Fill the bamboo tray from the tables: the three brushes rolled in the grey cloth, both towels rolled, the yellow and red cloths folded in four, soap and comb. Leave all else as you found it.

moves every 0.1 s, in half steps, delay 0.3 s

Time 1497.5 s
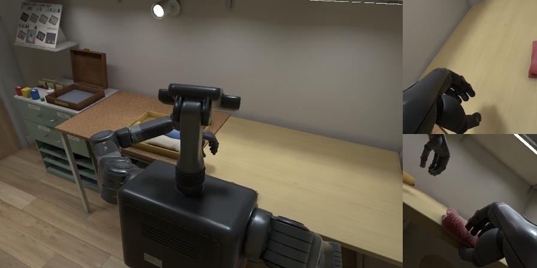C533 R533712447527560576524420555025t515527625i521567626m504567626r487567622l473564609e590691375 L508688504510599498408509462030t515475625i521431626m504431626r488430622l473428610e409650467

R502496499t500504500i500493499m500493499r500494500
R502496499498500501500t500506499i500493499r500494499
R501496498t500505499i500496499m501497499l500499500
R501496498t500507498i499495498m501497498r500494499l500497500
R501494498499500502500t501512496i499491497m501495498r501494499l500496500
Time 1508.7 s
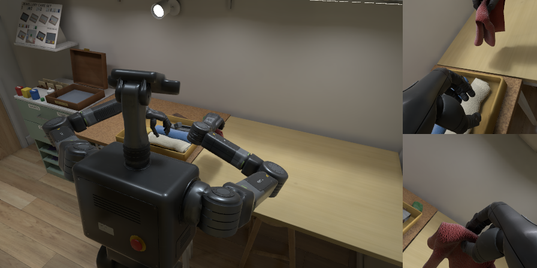C533 R506663521521581556534441573008t515535624i521559626m504558626r487553622l473553609e551660433 L446678535510599499409509461030t515475625i521431626m504431626r488430622l473428610e355643485

B508562503
B507558502
B507553502
B506548502
B506542502
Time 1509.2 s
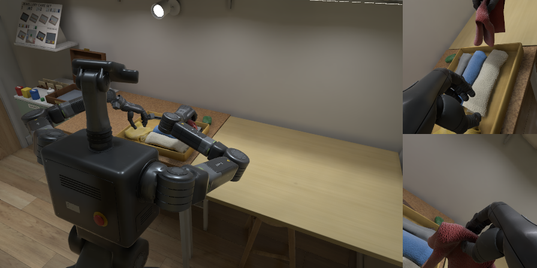C533 R479663538520581556534441573008t515535624i521559626m504558626r487553622l473553609e528660448 L420678552510599499409509460030t515475625i521431626m504431626r488430622l473428610e332643499

B505534502
B504526501
R505498495501500502500 B502519501
B501510500
B502506501
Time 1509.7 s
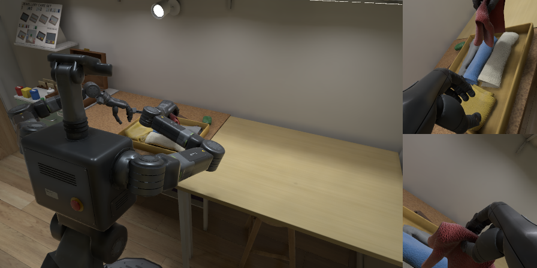C533 R458663552520581556533441574008t515535624i521559626m504558626r487553622l473553609e505660463 L399678565511599499409509459030t515475625i521431626m504431626r488430622l473428610e309643513

B507511501
B515522501
B523534501
R492500508 B529544502
B533551502
